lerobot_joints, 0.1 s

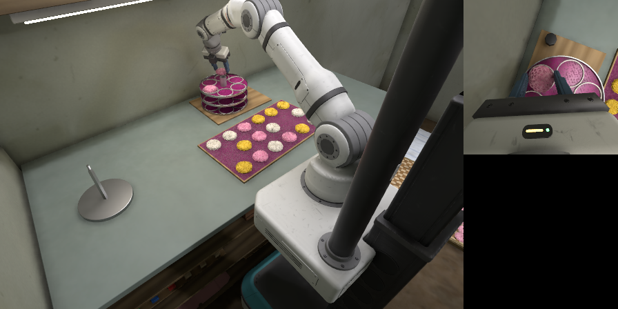R joints 6 56 57 -25 55 -110, 808 -156 946, 19 -37 -91, -90 -44 -1, 53. Torso joints 500. Base. Camera -183 499 1469, 61 -42 -67, -60 -80 -4
{"j1.pos": 5.8, "j2.pos": 56.3, "j3.pos": 57.1, "j4.pos": -25.5, "j5.pos": 55.2, "j6.pos": -109.6, "grip.pos": 48, "t1.pos": 499.8, "forward.pos": 0.0, "left.pos": 0.0, "turn_left.pos": 0.0}

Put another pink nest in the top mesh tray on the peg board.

{"j1.pos": 5.8, "j2.pos": 56.4, "j3.pos": 57.2, "j4.pos": -25.5, "j5.pos": 55.0, "j6.pos": -109.4, "grip.pos": 46, "t1.pos": 499.7, "forward.pos": 0.0, "left.pos": 0.0, "turn_left.pos": 0.0}
